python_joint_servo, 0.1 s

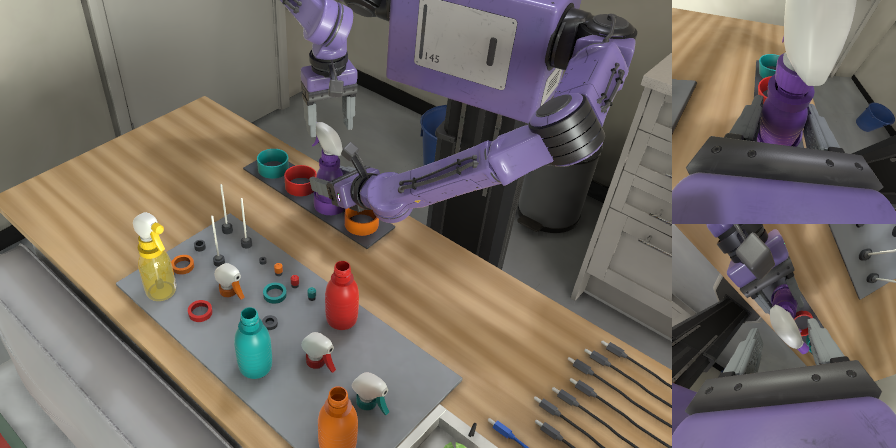R joints 136 51 55 132 88 89 -9, 360 -158 212, -1 1 -100, 79 -61 -1, 64. L joints 93 10 52 94 34 -35 60, 358 -162 77, -33 -87 -37, -93 36 0, 56. Torso joints 807. Base. Camera 1284 444 945, -63 -40 -67, -54 84 0
right.servo_j([2.374, 0.887, 0.963, 2.305, 1.531, 1.555, -0.158])
right.gripper.move(0.064)
left.servo_j([1.625, 0.182, 0.902, 1.632, 0.589, -0.602, 1.046])
left.gripper.move(0.056)
torso.move(0.807)
base.move(0.000, 0.000, 0.000)

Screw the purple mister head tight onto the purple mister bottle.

right.servo_j([2.318, 0.870, 0.919, 2.321, 1.480, 1.478, -0.544])
left.gripper.move(0.053)
